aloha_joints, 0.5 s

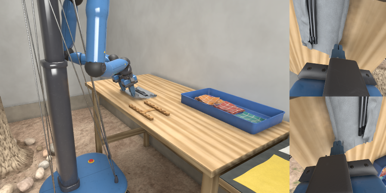R joints -37 -19 110 -10 -76 -52, 337 -66 35, 31 2 -95, 95 0 31, 1. L joints -37 -19 110 -11 -76 -52, 336 74 35, 31 -1 -95, -95 0 -31, 2. Torso joints 770. Base. Camera -331 -1233 478, 52 79 -32, 84 -54 1
[-0.640, -0.337, 1.921, -0.184, -1.326, -0.909, 0.02, -0.654, -0.323, 1.912, -0.177, -1.332, -0.900, 0.01, 0.770, 0.000, 0.000, 0.000]

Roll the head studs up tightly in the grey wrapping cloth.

[-0.653, -0.346, 1.892, -0.188, -1.289, -0.888, 0.00, -0.670, -0.332, 1.883, -0.182, -1.297, -0.877, 0.00, 0.770, 0.000, 0.000, 0.000]
